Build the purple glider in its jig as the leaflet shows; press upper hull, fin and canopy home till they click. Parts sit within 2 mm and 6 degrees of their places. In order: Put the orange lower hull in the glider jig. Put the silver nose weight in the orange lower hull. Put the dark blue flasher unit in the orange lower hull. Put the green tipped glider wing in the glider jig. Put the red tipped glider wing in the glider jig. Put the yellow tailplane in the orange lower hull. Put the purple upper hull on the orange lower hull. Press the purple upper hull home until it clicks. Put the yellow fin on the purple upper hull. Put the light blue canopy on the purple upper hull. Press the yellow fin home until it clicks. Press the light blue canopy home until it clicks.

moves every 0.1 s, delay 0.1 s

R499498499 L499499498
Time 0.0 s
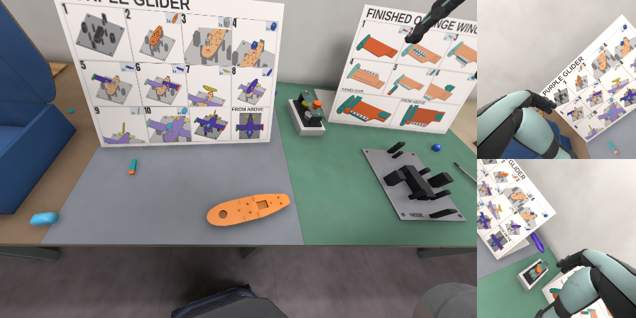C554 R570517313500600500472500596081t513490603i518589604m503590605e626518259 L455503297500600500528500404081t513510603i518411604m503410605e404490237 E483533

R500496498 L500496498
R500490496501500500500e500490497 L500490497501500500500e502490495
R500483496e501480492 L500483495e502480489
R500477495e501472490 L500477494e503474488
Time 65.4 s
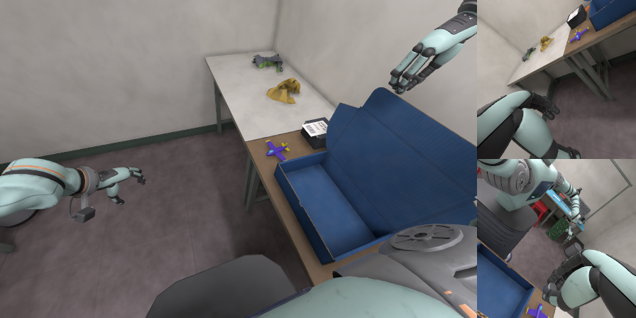C552 R583544334502600500402502478008t513529604i518550605m504549605e612503271 L429612307500600500457499410059t512496604i518425606m503425606e371549233 E481546

R460525496
R462525496501501502500
R469521497501502502500
R478515498
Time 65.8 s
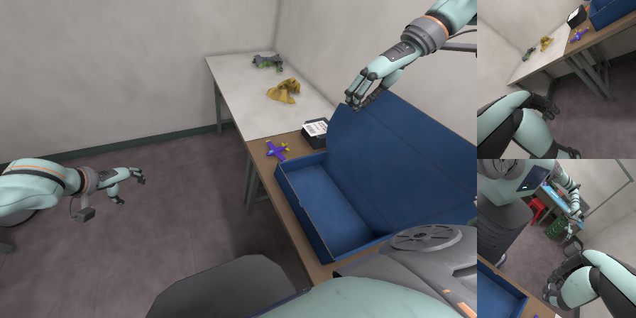C552 R566554333501600500402501480008t513529604i518550605m504549605e613504272 L429612307500600500457499410059t512496604i518425606m503425606e371549233 E481546

R488508498
hold
hold
hold
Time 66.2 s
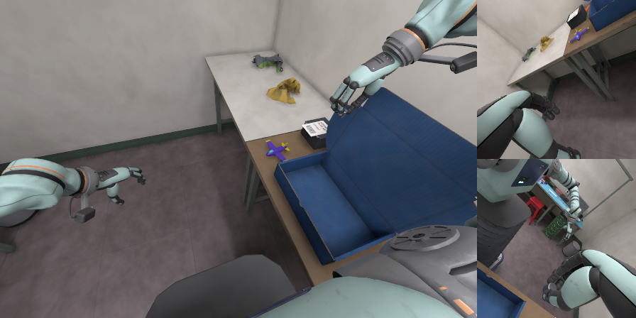C552 R562557333500600501402500481008t513529604i518550605m504549605e613506274 L429612307500600500457499410059t512496604i518425606m503425606e371549233 E481546

hold
hold
R501499498
hold
R500499498
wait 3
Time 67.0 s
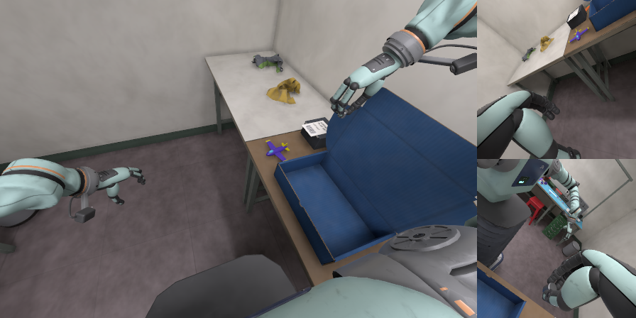C552 R562558333500600501402500481008t513529604i518550605m504549605e613506274 L429612307500600500457499410059t512496604i518425606m503425606e371549233 E481546

B494500493
B485501482
B474502470
B464502458
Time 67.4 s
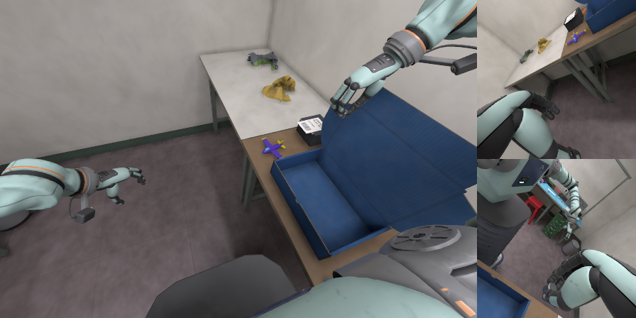C553 R562558332500600500402500481008t513529604i518550605m504549605e613505274 L429612306500600499457499410059t512496604i518425606m503425606e371549230 E481546

B455503447
B448505439
B442506432
B439506427
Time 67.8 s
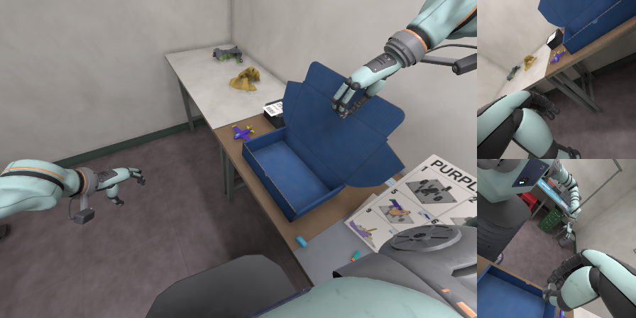C552 R562558332500600501402500481008t513529604i518550605m504549605e610505278 L429612306499600500457499410059t512496604i518425606m503425606e369549231 E481546

B437506425
B437506425
B438506427
B442506432
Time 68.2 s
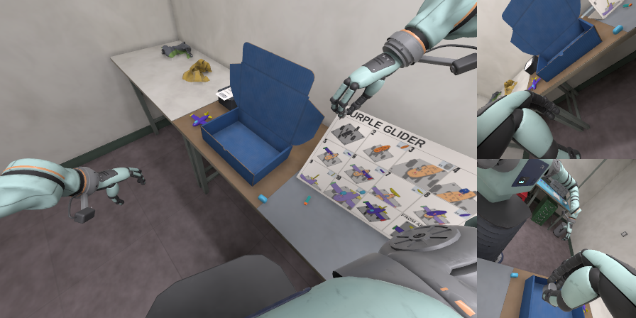C552 R562558333500600501402500481008t513529604i518550605m504549605e610506280 L429612307500600500457499410059t512496604i518425606m503425606e368549232 E481546

R498498499500500499500 B448505439
B456504448
B464503458
B474502469
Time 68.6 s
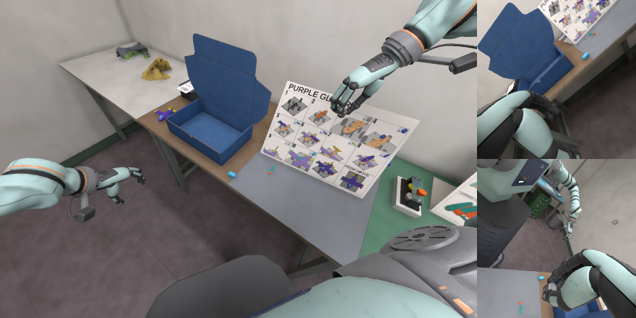C552 R562558333500600501402500481008t513529604i518550605m504549605e611506280 L428612307499600500457500410059t512496604i518425606m503425606e369549234 E481546

B485501482
B494499492
B496494491
R499500503 B491487481
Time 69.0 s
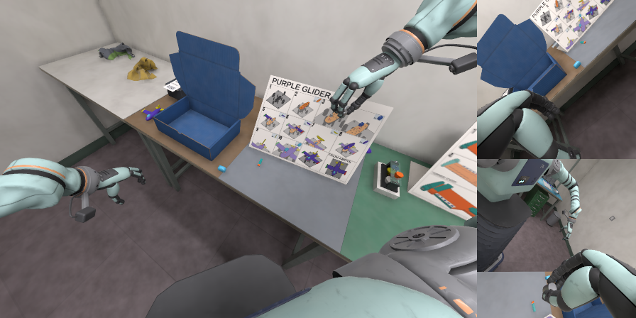C552 R562558333501600501402501481008t513529604i518550605m504549605e613506276 L429612307500600500457500410059t512496604i518425606m503425606e370549234 E481546

B484480468
B477473456
B472467445
B467462437
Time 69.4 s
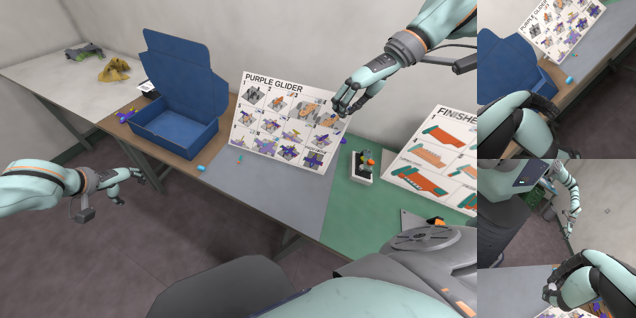C552 R563558332501600500402501481008t513529604i518550605m504549605e611505276 L430612306500600500457500410059t512496604i518425606m503425606e370549230 E481546

B464458431
B462456427
B461455425
B461456426
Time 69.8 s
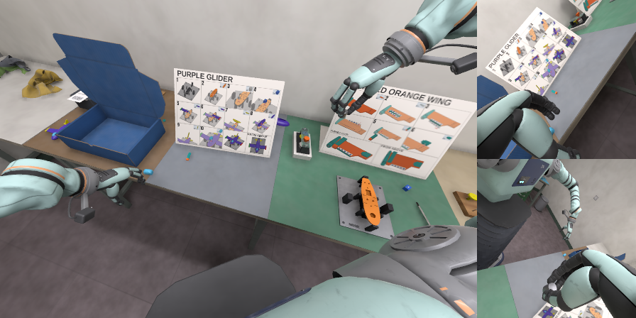C552 R562558333501600500402501481008t513529604i518550605m504549605e609506277 L429612306500600499457499410059t512496604i518425606m503425606e367549229 E481546

B462457429
B465460434
B469464440
B474470449
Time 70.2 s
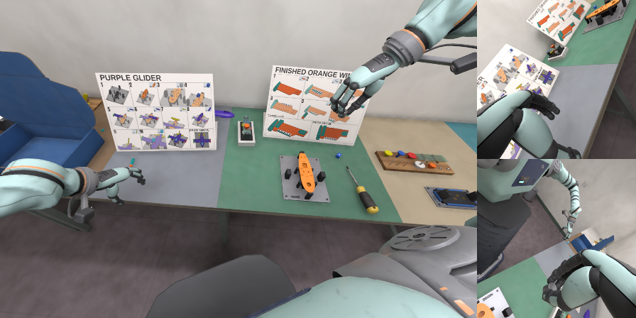C552 R561558333500600501402500481008t513529604i518550605m504549605e608506277 L428611307499600500457499410059t512496604i518425606m503425606e366549230 E481546

B479476460
B486483472
B493490484
Rt503515495i499489496
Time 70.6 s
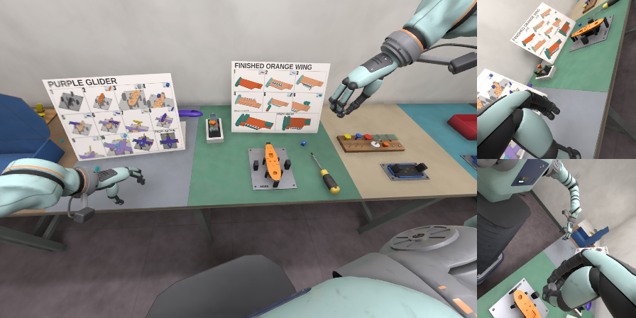C552 R561558333500600501402500481008t513529604i518550605m504549605e611506276 L428612307499600500457499410059t512496604i518425606m503425606e368549233 E481546

hold
hold
hold
hold
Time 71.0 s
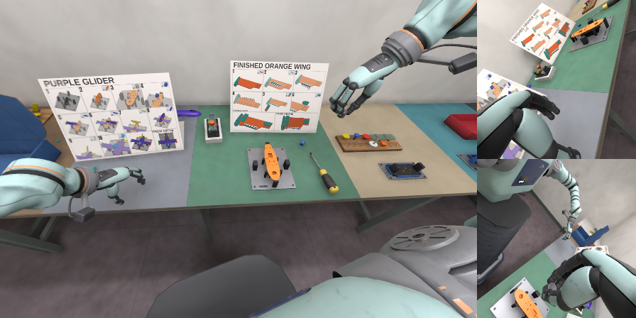C552 R562558333501600500402501481008t514528604i517550605m504549605e614506274 L429612307500600499457499410059t512496604i518425606m503425606e371549233 E481546

hold
hold
hold
hold
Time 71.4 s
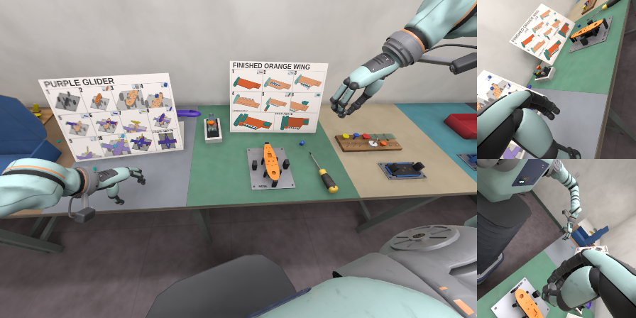C552 R562558333500600501402501481008t514528604i517550605m504549605e613506274 L429612307500600500457499410059t512496604i518425606m503425606e370549233 E481546

R500500499
R502506500e504508504
R505518503499501500500e510519510
R505533506498501500500e516533516
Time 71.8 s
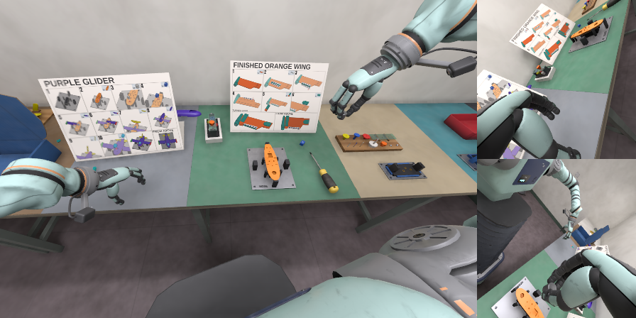C552 R563560334501600500402501481008t514528604i517550605m504549605e614507275 L429612307500600500457500410059t512496604i518425606m503425606e371549233 E481546

R502547509498501499500e518546522
R494557510498500499500e515556527
R482561510
R470561507500498500500t501515495
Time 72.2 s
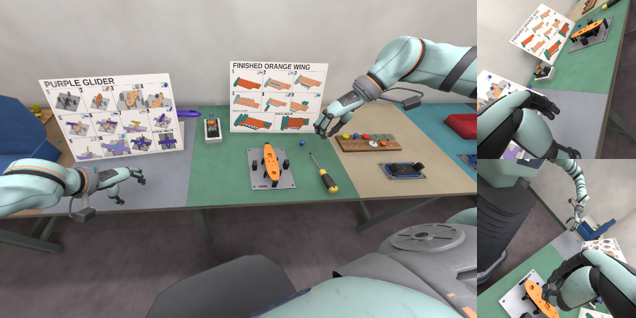C552 R561583338501600497402501482008t514528604i517550605m504549605e621526284 L429612307500600500457499410059t512496604i518425606m503425606e370549233 E481546

R462556504502496500500
R458547501503496501500e487556525
R460535498503496501500
R469522497503497501500
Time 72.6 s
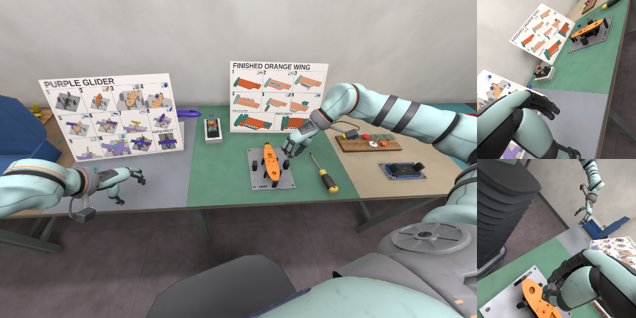C552 R545607340501600498403500477008t514528604i517550605m504549605e618553296 L429612307500600500457499410059t512496604i518425606m503425606e371549233 E481546

R482510497
R494502498
hold
hold
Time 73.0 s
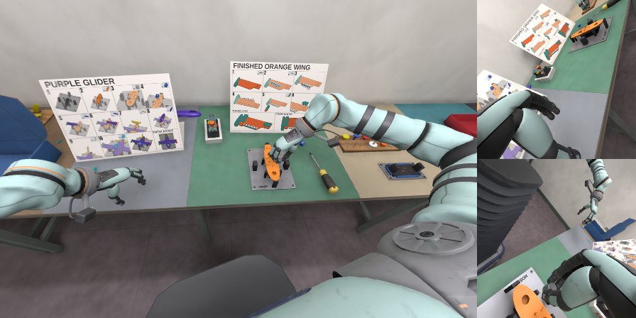C552 R538612339500600500403500475008t514528604i517550605m504549605e614560300 L429612307500600500457500410059t512496604i518425606m503425606e371549233 E481546

hold
hold
R500498500
hold
R500498499
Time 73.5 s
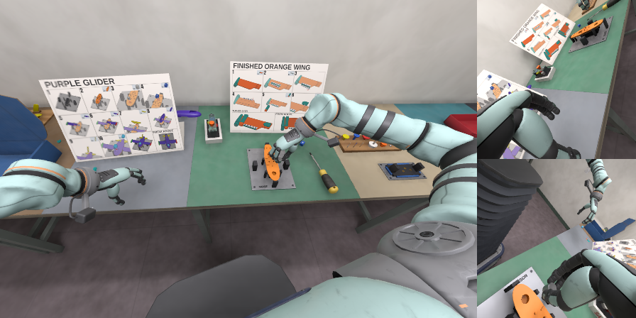C552 R538612340500600500403500475008t514528604i517550605m504549605e614560300 L429612307500600500457499410059t512496604i518425606m503425606e371549233 E481546

Rt500515495
hold
hold
R500502499
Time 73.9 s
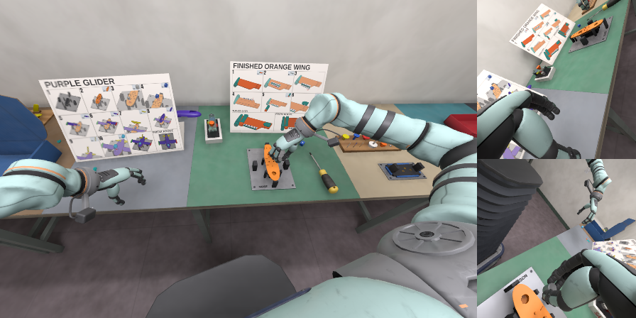C552 R538612340500600500403500475008t513528604i517550605m504549605e614560300 L429612307500600500457499410059t512496604i518425606m503425606e371549233 E481546

R500508498
R500512498
R499512499
R499511499500500501500
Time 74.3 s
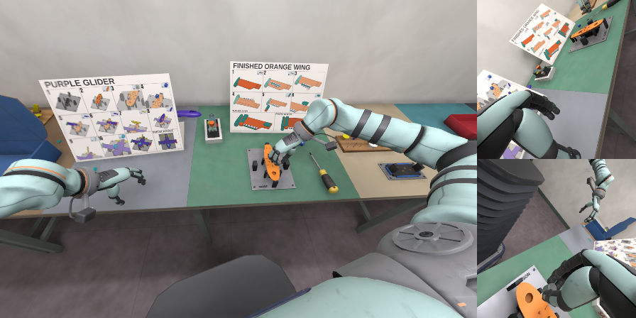C552 R538616340500600500403500475008t513528604i517549605m504549605e614562300 L429612307500600500457499410059t512496604i518425606m503425606e371549233 E481546

R500512499
R500512499500500500500
R499512499
R499512499
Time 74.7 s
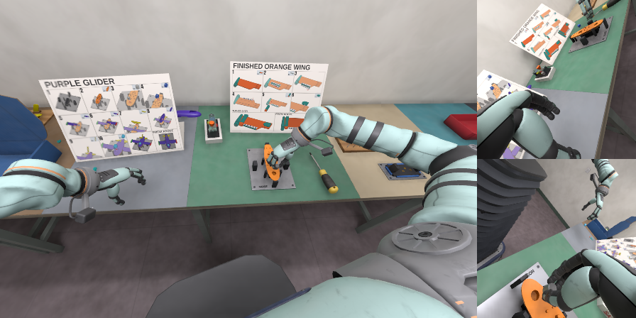C552 R538622340499600500403499475008t513528604i517549605m504549605e613565300 L429612307500600500457499410059t512496604i518425606m503425606e371549233 E481546

R500512499
R500511499
R500511498
R500507498
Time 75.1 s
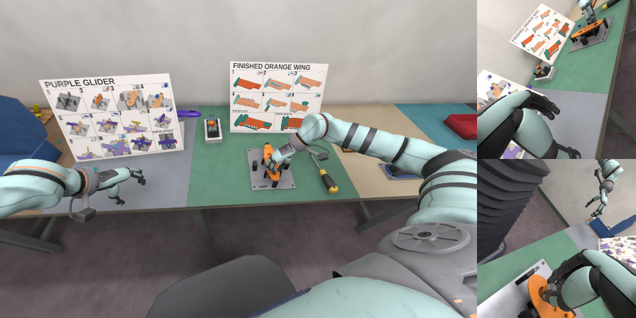C552 R538628340499600500403499475008t513528604i517549605m504549605e612569300 L429612307500600500457499410059t512496604i518425606m503425606e371549233 E481546

hold
hold
hold
R500500500
R499502500499500501500
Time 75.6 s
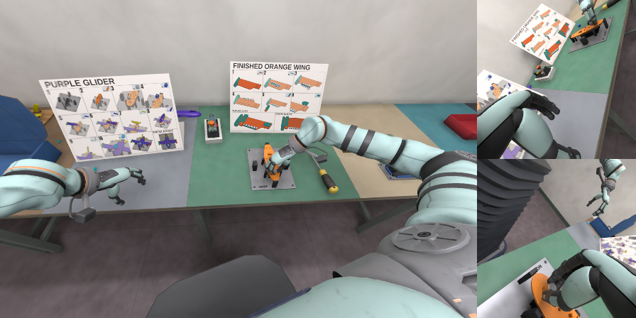C552 R538629339499600500403499475008t513528604i517549605m504549605e612570300 L429612307500600500457499410059t512496604i518425606m503425606e371549233 E481546

R499503499
R500501499
hold
hold
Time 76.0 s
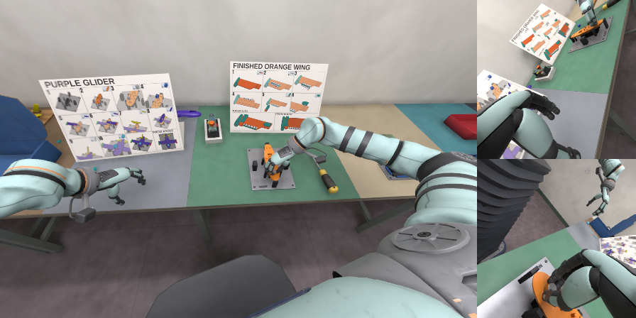C552 R538631340498600499403498475008t513528604i517549605m504549605e612571300 L429612307500600500457499410059t512496604i518425606m503425606e371549233 E481546

Rt501512496i500491497m500497499
Rt500505499i500497499m500499500
Rt500499500i500501500m500501500
hold
Rt500498500i499502500m500502500
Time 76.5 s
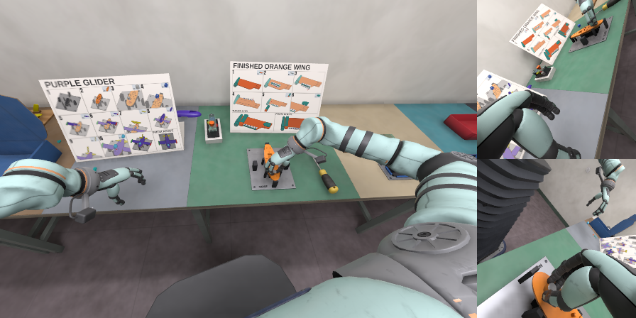C552 R538631340498600499403498475010t513528605i518550605m504550605e612571300 L429612307500600500457499410059t512496604i518425606m503425606e371549233 E481546

Rt500498500i500502500m500502500
Rt500495500i500505500m500505500
Rt500492500i500508500m500507500
Rt500492500
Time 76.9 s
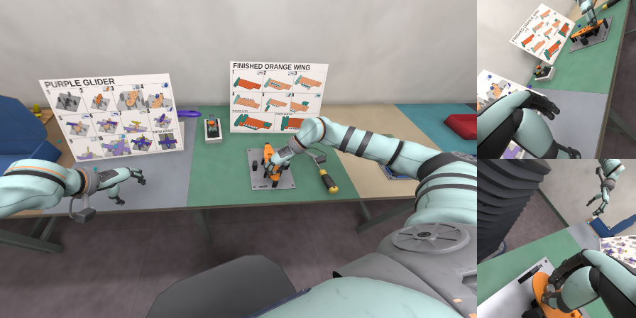C552 R538631340498600499403498475015t513525605i518553605m504553605e612571300 L429612307500600500457499410059t512496604i518425606m503425606e371549233 E481546

Rt500493500i500503500
Rt500496500
Rt500501500
R500497499
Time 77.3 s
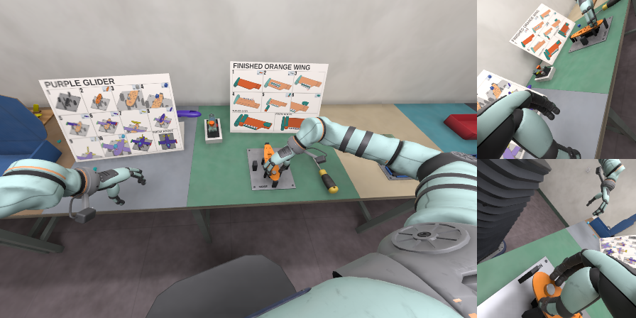C552 R538631340498600499403498475029t513517605i518559605m504559605e612571300 L429612307500600500457499410059t512496604i518425606m503425606e371549233 E481546

R501488500t500503500
R503479503500502500500
R511482512500508500500
R520490522500513500500
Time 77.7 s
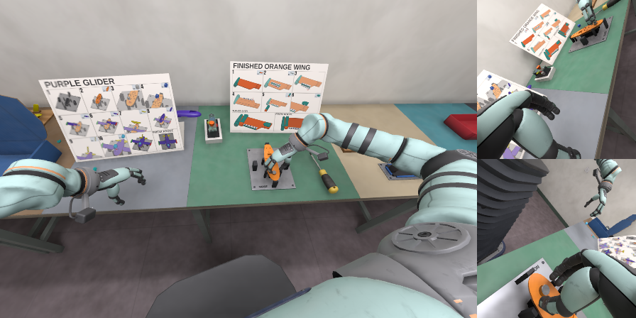C552 R538626340498600499403498476026t513520605i518558605m504559605e613568300 L429612307500600500457499410059t512496604i518425606m503425606e371549233 E481546

R524496528500516500500
R526500529500517499500
R526500529501517499500
R525500529501518499500
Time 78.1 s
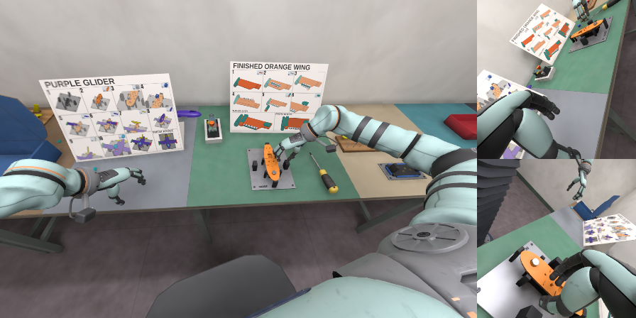C552 R548624352498600499400498498026t513520605i518558605m504559605e614566299 L429612307500600500457499410059t512496604i518425606m503425606e371549233 E481546

R525499529501518499500
R525499529501517500500
R525500529501517500500
R525500529500517499500
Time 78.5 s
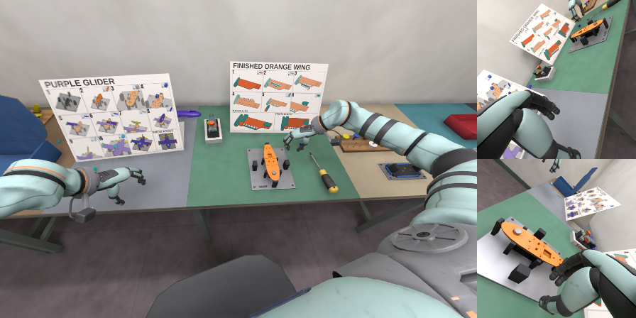C552 R559625366499600499403499525026t513520605i518558605m504559605e614566299 L429612307500600500457500410059t512496604i518425606m503425606e371549233 E481546

R525500529500517499500
R525500529501518499500
R524500529501517499500
R523501527501516499500
